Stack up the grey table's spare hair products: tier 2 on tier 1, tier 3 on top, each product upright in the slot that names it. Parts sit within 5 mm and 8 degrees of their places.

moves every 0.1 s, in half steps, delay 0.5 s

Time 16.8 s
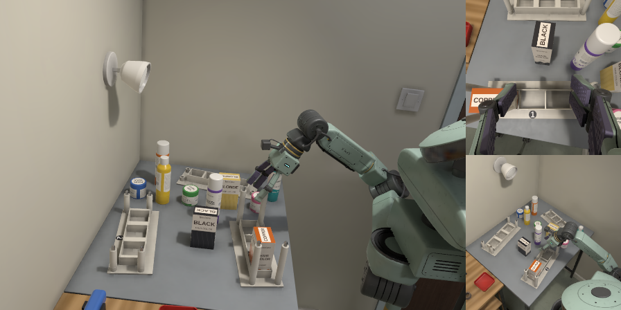C526 R533653512449586493487500599076e637651530

R469532615501504507500
R470542598502504506500
R474544572503504503500
R482536547
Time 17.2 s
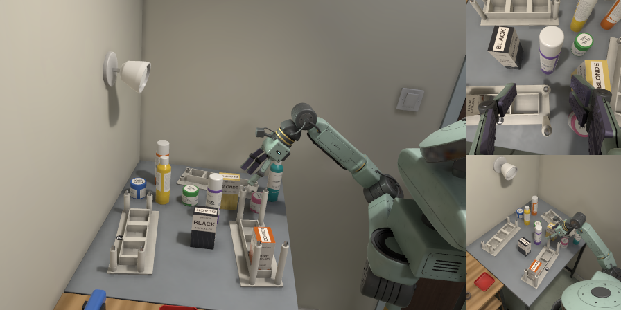C526 R528655540445583494489500599076e634657532

R491518521
R497506505
hold
hold
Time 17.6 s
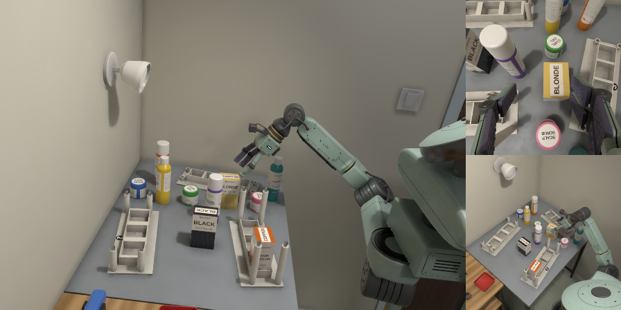C526 R523661558442581494491500600076e629660533

hold
R489520499
R476542497500498500500
R471554496
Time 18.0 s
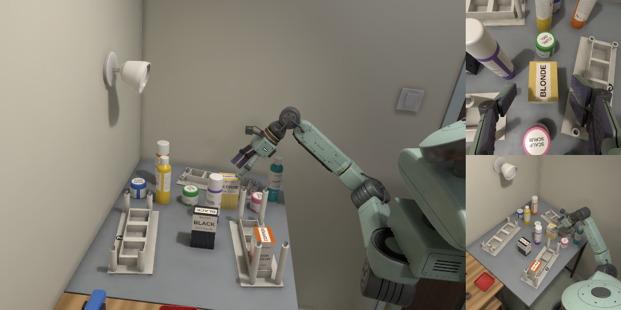C526 R521664562442581495491500600076e627662533

R475548498498500501471
R483534499
R489520499
R494510500
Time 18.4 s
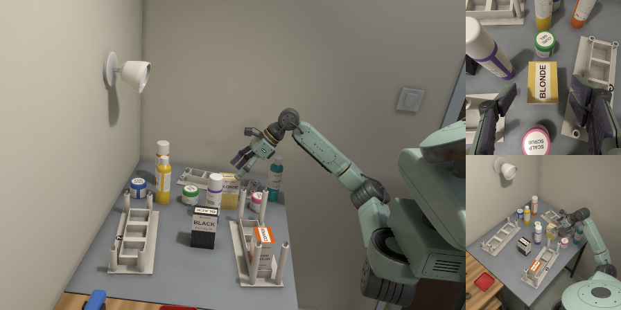C526 R519667562442581495492500600076e627663534

hold
hold
hold
hold
